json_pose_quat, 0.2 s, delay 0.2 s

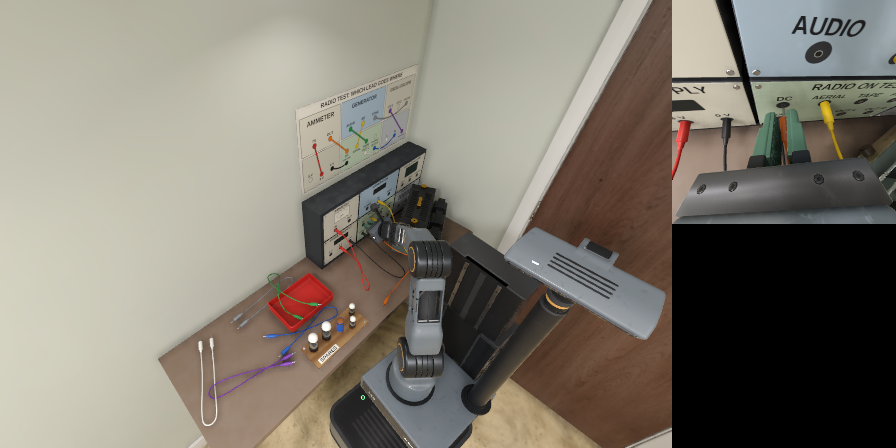R -184 -494 117, -5 -86 -52, -95 -11 28, 11. Base. Camera 522 194 1039, -45 -58 -68, -80 60 1
{"arm": {"position": [-0.184, -0.494, 0.117], "rotation": [0.409, 0.693, -0.527, 0.274], "gripper": 0.011}, "base": [0.000, 0.000, 0.000]}

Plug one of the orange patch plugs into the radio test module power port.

{"arm": {"position": [-0.183, -0.503, 0.117], "gripper": 0.000}}
